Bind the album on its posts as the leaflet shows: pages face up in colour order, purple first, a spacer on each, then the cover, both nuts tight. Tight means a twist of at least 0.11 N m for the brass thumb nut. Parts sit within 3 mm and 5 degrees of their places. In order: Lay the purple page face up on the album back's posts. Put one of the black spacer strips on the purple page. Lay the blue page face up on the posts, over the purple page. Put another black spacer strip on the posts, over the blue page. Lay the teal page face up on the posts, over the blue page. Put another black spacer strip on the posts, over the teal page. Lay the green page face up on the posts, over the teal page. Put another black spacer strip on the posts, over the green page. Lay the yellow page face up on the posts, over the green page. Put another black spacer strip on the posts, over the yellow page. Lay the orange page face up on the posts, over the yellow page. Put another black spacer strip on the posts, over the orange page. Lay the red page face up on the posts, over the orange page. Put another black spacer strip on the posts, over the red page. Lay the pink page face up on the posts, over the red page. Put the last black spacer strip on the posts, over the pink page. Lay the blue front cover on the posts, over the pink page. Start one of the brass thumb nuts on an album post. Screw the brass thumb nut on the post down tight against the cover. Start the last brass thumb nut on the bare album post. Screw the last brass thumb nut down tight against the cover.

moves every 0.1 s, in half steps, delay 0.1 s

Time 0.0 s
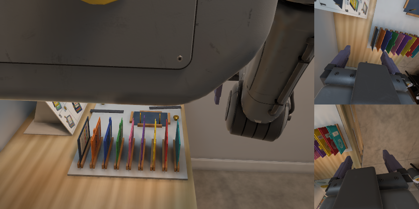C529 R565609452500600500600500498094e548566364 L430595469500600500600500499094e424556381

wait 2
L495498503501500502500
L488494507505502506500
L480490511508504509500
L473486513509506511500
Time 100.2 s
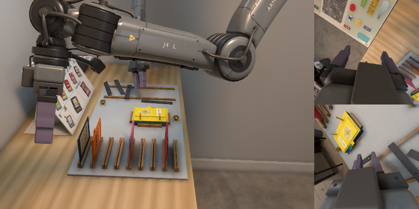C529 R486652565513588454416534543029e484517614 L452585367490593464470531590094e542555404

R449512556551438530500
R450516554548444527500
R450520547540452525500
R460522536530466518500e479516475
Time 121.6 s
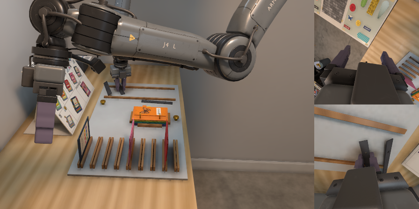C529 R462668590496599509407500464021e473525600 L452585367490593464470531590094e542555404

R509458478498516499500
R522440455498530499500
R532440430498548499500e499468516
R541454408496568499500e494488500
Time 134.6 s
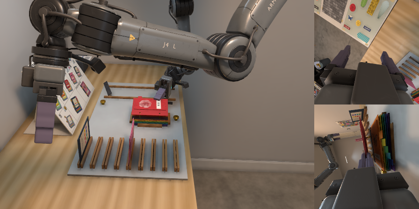C529 R507652532465517408499598518004e531562592 L452585368490593464470531590094e542555404

R499506498515500498500
R499506498513500498500
hold
hold
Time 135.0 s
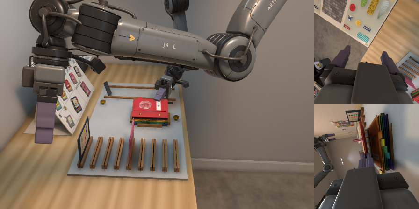C529 R507652532464524410500597525004e526559596 L452585367490593464470531590094e542555404

hold
hold
R500500500500500500500
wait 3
R498500499500500500525
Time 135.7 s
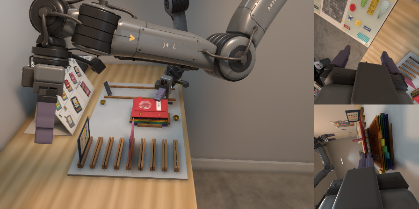C529 R507652532465524409500597525004e526559596 L452585367490593464470531590094e542555404

hold
hold
hold
hold
hold
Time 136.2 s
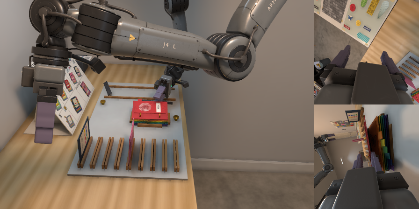C529 R506652531465524410500597525029e525559596 L452585367490593464470531590094e542555404

R501500502
R501500509
R499498518502498501500
R490492533505494504500
R476486545510486507500
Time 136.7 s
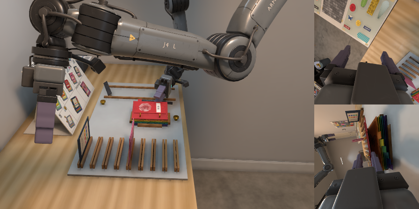C529 R506652534466524409500597526029e524558599 L452585367490593464470531590094e542555404

R459486552518472516500
R444490552528458525500
R438494552535446530500
R437498556540440533500
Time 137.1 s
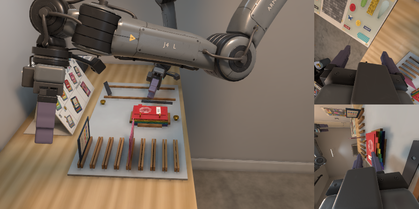C529 R499650544480534408482591537029e510549605 L452585367490593464470531590094e542555404

R436504560541438536500
R438508558541438536500e414414507
R438508558541438536500e432418504
R436506560542438534500e442428497
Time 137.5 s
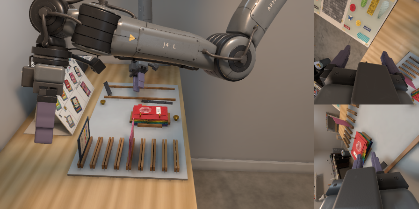C529 R483650558509562422437564544029e484526609 L452585367490593464470531590094e542555404

R434508559544436534500e450442491
R431508560543436536500e461456490
R431508560542436534500e472470489
R427508561544438534500e477480487
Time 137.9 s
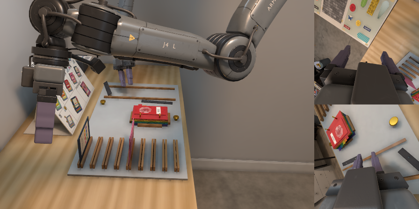C529 R470652570519584449410536526029e477517608 L452585367490593464470531590094e542555404

R421510559543438536500
R421514559540440533500
R427520555535448528500e486512479
R439522542526462523500e489520480
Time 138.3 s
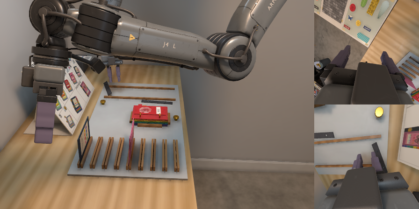C529 R454654583510598485401508489029e472514605 L452585367490593464470531590094e542555404

R463520526517478514500e489516480
R478514512508488507500
R490508505503496503500
hold
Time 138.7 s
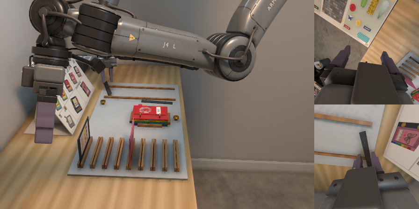C529 R445658590501600500405501470029e470518601 L452585367490593464470531590094e542555404

hold
R501500498
hold
R500500500
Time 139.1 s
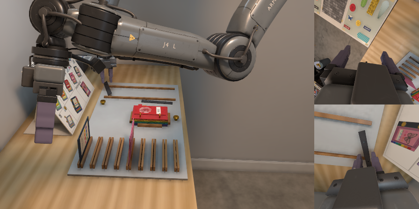C529 R445658590500600500405500470029e470518601 L452585367490593464470531590094e542555404

hold
hold
R498504501503500490500
R497510503506500479500
R494514500511498470500
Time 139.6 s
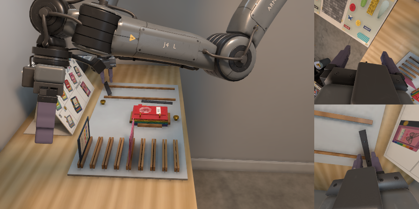C529 R445659591505600502405505470029e470519599 L452585368490593464470531590094e542555404

R493514502514498462500
R494512500512500466500
R499510502511502472500
R502512507510502476500
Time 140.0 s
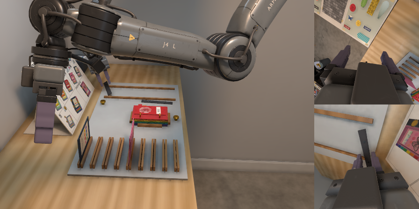C529 R443662591532594510410533471029e464532578 L452585367490593464470531590094e542555404

R500514506508500480500
R504522501504500487500
R506524500502500492500
R508518500501498496500
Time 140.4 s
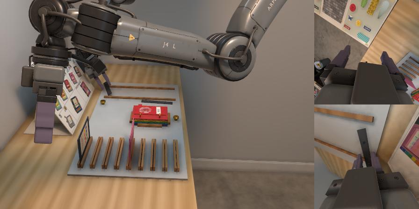C529 R444666592542590513414544473029e470547563 L452585367490593464470531590094e542555404

R504510501
hold
R504508501
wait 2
R503500503e491492503
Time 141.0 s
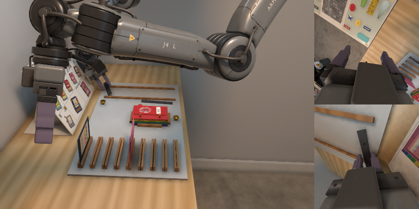C529 R445667592543589514415545473027e473550561 L452585368489593464470531590094e542555404

R503492503e481480507
R501476504502500501500
R499462502
R498464499
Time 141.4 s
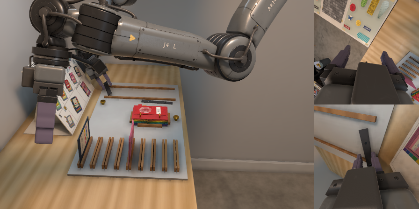C529 R445664592543589514415545473029e469546563 L452585367490593464470531590094e542555404

R501474498
R501486498
hold
hold
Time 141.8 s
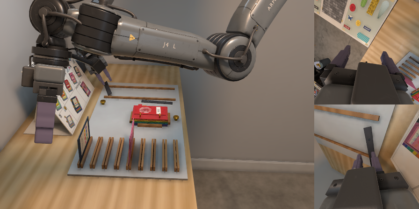C529 R445659592542589515415545473029e464538569 L452585367489593464470531590094e542555404

hold
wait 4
R500502500
R496514499
R493526496498500501500
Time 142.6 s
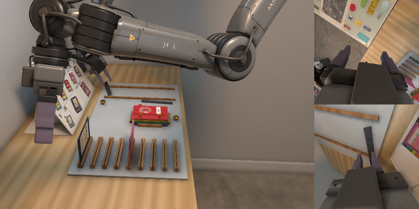C529 R445659592543589514415545473029e464538569 L452585367490593464470531590094e542555404

R497536495
R501536502499500502500
R506528500
R504516501
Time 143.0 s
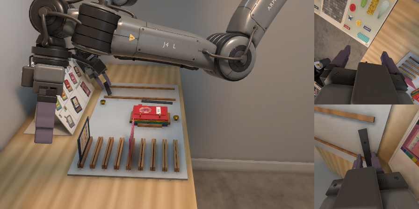C529 R445666592542590514415544472029e473550562 L452585367490593464470531590094e542555404

R502508501
hold
hold
hold
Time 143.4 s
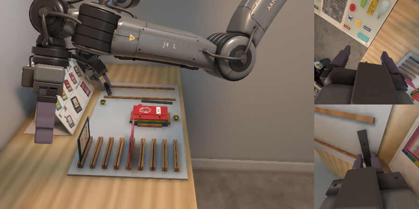C529 R445667592542590513415544472027e473550562 L452585367490593464470531590094e542555404

hold
R501502502e493494504
R501492504e478476512
R501476504e465456525
R501462502e462444536
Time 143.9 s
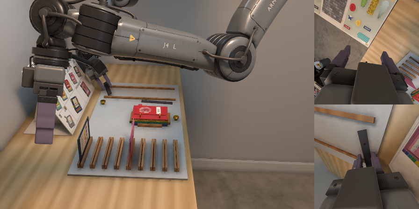C529 R445666592542590513414544472029e471548563 L452585367490593464470531590094e542556404

R499464498
R501474496
R501486498
R500496500
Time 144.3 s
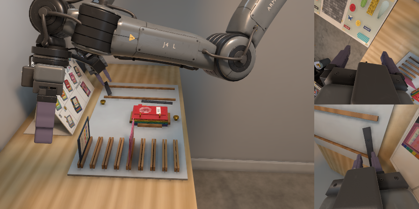C529 R445659592541590514414544472029e464537570 L452585367489593464470531590094e542555404

hold
hold
hold
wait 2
R501504490
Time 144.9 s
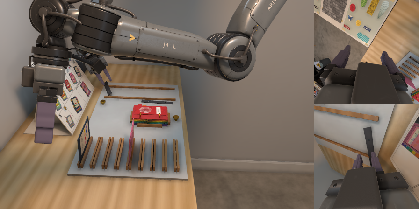C529 R445659592542590513414544472029e464537571 L452585367490593464470531590094e542555404

R501512477
R502520467501500498500
R504526466
R507530477
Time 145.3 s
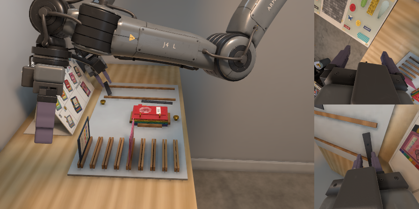C529 R445661588542590514415544473029e465540566 L452585367490593464470531590094e542555404

R511530493
R508522500
R504512499
R504508501
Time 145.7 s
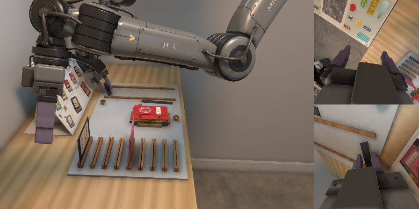C529 R447667585543589514415545473027e470548560 L452585367489593464470531590094e542555404

hold
hold
R503502503
R503492503
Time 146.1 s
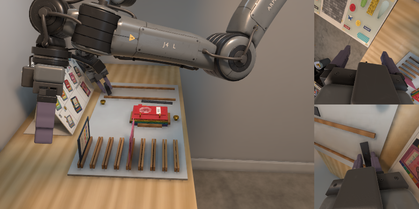C529 R447667585543589513415545472027e470547560 L452585367489593464470531590094e542555404

R503476503
R502460501
R496462499
R499476498
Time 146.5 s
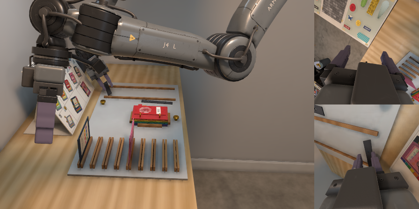C529 R447662585542590514415544473029e465540567 L452585367489593464470531590094e542555404

R501490496
hold
hold
hold
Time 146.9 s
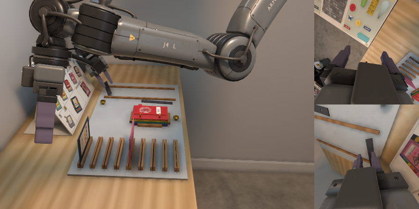C529 R447659585542590514415545473029e463536571 L452585367490593464470531590094e542555404

hold
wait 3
R497512495
R494524492
R501536490499500502500
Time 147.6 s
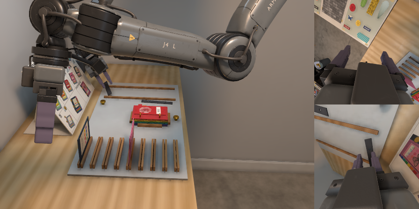C529 R446661584543589514415545473029e465540566 L452585367490593464470531590094e542555404

R506538495
R506528502
R504516499
R502508501
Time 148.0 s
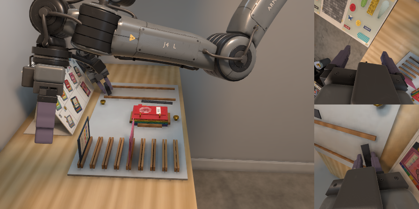C529 R447667583542590513415544473027e470547560 L452585367489593464470531590094e542555404

hold
hold
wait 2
R503500503
R503492503e490488518
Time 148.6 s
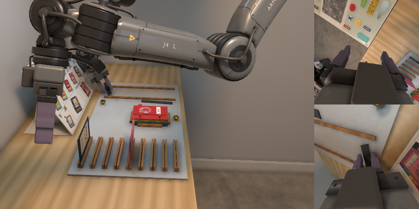C529 R447667583542590513415544473027e470547560 L452585367490593464470531590094e542555404

R503476503e482470538
R500462500
R496462499
R499474498
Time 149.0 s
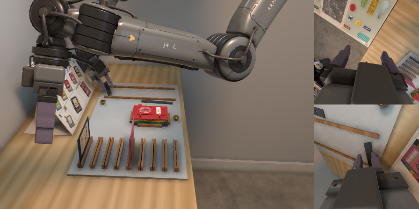C529 R448662584541590514414544473029e466541568 L452585367489593464470531590094e542556404

R501488498
hold
hold
hold
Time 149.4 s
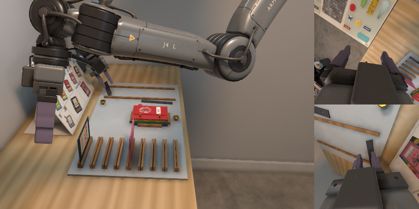C529 R447659583541590514414544473029e464537573 L452585367489593464470531590094e542555404

hold
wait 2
R495512503
R492526506501500498500
R496536505502500499500
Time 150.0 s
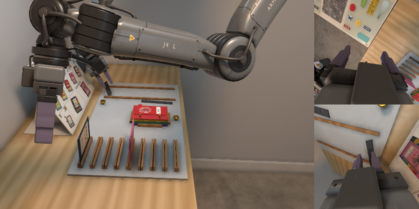C529 R447660584542590514414544473029e466542565 L452585368489593464470531590094e542555404

R501538502
R503528503
R503516503
hold
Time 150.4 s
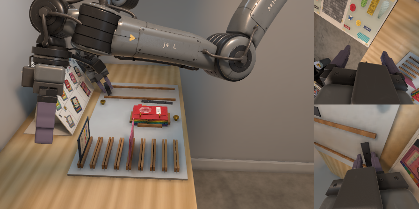C529 R447667585543589514415545473027e472550558 L452585367490593464470531590094e542555404

hold
hold
hold
hold
R503502505
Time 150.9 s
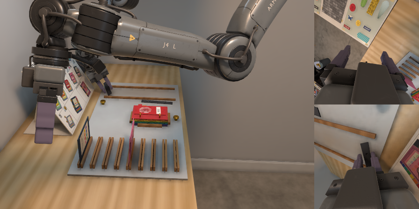C529 R447667584543589514415545473027e472550558 L452585367490593464470531590094e542555404

R503492505e483478520
R503476505e470458543
R499462502e467448559
R497464497e477456554
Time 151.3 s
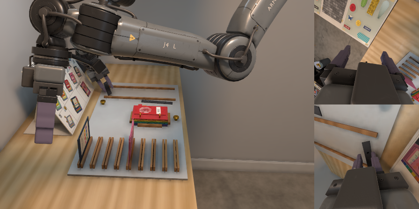C529 R447663585542590514414544473029e467542566 L452585367490593464470531590094e542556404

R499474498e489470536
R501486498e495484515
hold
hold
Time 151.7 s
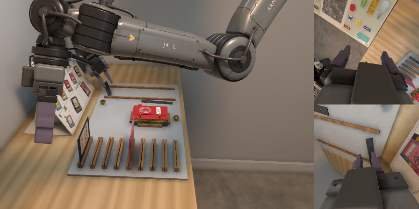C529 R447659585542590515415545473029e465538571 L452585367489593464470531590094e542555404

hold
hold
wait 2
R497512489
R497524482498500499500
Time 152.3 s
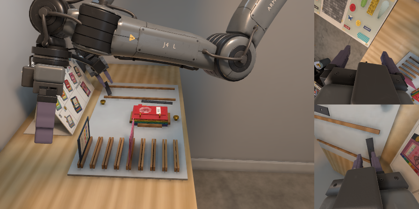C529 R447659585542590515415545473029e465540569 L452585368490593464470531590094e542555404

R504536480
R507538490
R506530494499498502500
R504518499
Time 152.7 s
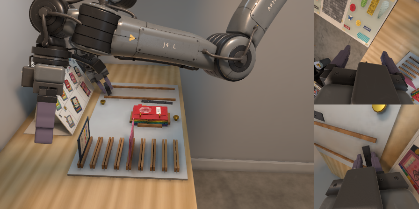C529 R448666581543589514415545472029e470548558 L452585367490593464470531590094e542555404

hold
hold
hold
hold
hold
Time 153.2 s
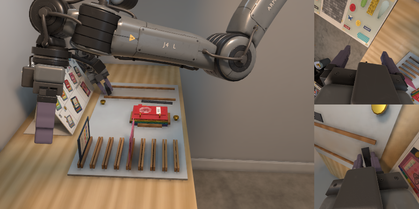C529 R448667581542590513415544472027e471549557 L452585367490593464470531590094e542555404

R505502506502500501500e495494511
R505492506e485480527
R505476506
R499462502
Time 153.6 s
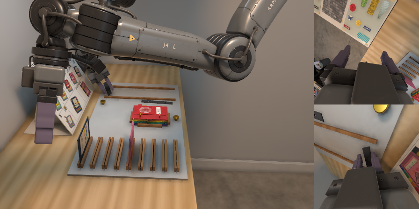C529 R449665582542590514415544472029e468545563 L452585367490593464470531590094e542556404

R494462498
R499474498
R502488499
hold
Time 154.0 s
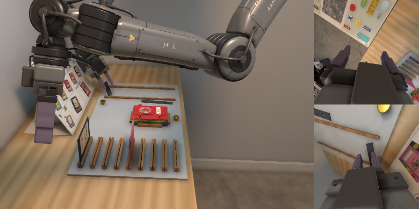C529 R448659582542590514415544472029e465538572 L452585367489593464470531590094e542555404

hold
hold
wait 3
R497506510496500511500
R494510521490500524500
